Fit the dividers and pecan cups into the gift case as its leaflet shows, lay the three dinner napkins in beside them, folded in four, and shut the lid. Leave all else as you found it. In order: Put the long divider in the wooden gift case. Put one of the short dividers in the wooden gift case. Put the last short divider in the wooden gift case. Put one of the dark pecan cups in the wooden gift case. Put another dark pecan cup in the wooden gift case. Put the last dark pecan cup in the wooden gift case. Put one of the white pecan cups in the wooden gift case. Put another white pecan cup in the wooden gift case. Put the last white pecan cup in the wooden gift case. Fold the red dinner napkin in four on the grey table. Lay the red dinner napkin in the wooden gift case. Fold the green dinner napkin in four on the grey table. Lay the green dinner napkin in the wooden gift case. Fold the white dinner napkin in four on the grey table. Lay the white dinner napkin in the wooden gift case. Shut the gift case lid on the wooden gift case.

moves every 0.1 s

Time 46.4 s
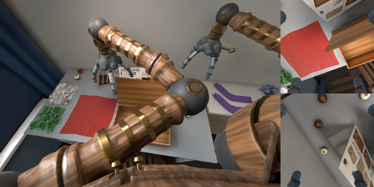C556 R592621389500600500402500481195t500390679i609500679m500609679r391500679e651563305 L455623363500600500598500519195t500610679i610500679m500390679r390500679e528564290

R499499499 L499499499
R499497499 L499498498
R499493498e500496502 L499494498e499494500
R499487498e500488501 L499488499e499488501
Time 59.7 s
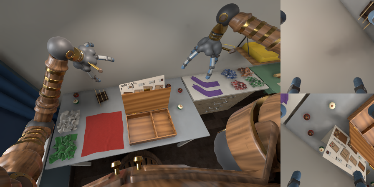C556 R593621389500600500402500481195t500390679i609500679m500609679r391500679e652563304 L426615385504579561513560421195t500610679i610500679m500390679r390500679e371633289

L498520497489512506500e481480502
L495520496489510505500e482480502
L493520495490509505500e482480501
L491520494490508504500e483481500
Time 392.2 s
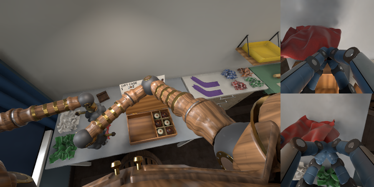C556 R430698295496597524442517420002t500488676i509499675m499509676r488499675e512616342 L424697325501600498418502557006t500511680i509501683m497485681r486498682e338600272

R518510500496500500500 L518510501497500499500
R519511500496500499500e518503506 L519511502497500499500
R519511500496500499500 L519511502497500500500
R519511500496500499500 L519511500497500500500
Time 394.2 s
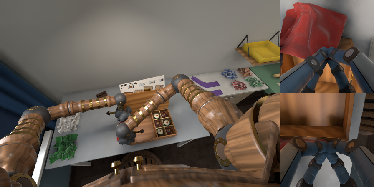C556 R473719299498599511443508418002t500488676i509499675m499509675r488499675e554621348 L467718331503599486418510557006t500511680i509501683m497485681r486498682e372624299

R522503503 L522503503
R523502503 L522502503
R522501503 L522501503
R522502503 L522501503
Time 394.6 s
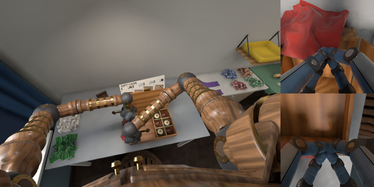C556 R482721301498599511443508418002t500488676i509500675m499509675r488499675e563618349 L477719332502599486418510557006t500511680i509500683m497485681r486498682e380627303

R522502503 L523501503
R522501503 L523502502e519502512
R522502503 L522502503
R522502503 L521501504
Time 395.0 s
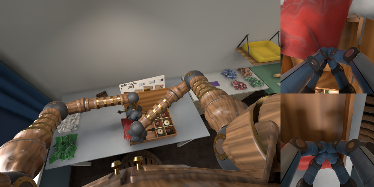C556 R492721302498599510443507418002t500488676i509500675m499509675r488499675e572615350 L486720334502599486418510557006t500511680i509500683m497485681r486498682e388628308

R522502503 L521502502
R522503503 L521503502
R521504502 L521504503
R521505502 L521504503
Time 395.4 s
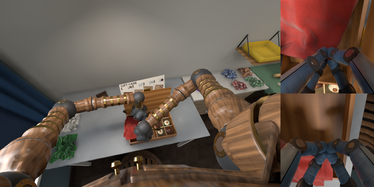C556 R502723304498599510443508418002t500488676i509500675m498509675r488499675e580612349 L496722336502599486418510557006t500511680i509500683m497485681r486498682e397629311

R521505503 L521504503
R520505503 L521505502
R520505503 L520505503
R520505503 L520505503
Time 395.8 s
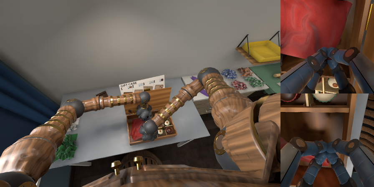C556 R511726306498599510443508418002t500488676i509500675m498509675r488499675e588608348 L505724337502599486418510557006t500511680i509500683m497485681r486498682e406631314

R519505503e529501488 L519504502
R517505502e540514474 L517504501
R514504501e540517470 L514503501
R511503500e533515472 L511502501
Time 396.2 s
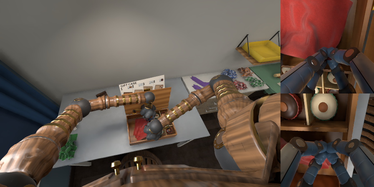C556 R518728307498599510443507418002t500488676i509500675m498509675r488499675e602612339 L512726339502599486418510557006t500511680i509500683m497485681r486498682e414632315

R507502500e522510480 L507501500
R503501500e512506488 L502501500
Re506502495 L500500500
hold
